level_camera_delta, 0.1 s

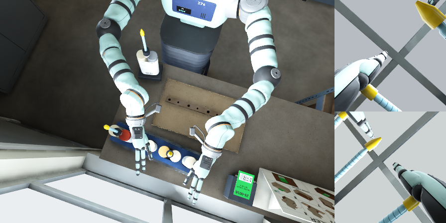R -92 725 7, 0 89 -46, 3 -46 -89, 24, tips 46 87 62, 22 118 85, 3 129 86. L 97 725 -82, -14 89 -44, 29 46 84, 25, tips 46 -87 62, 23 -121 81, 4 -128 86. Base. Camera 1061, 0 98 21, 100 0 0

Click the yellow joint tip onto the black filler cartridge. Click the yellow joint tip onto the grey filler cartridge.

R498488496499500499500t500500500i501502497m501499501 L499487496499500501500t500500500i500500500m500501500 B500500500
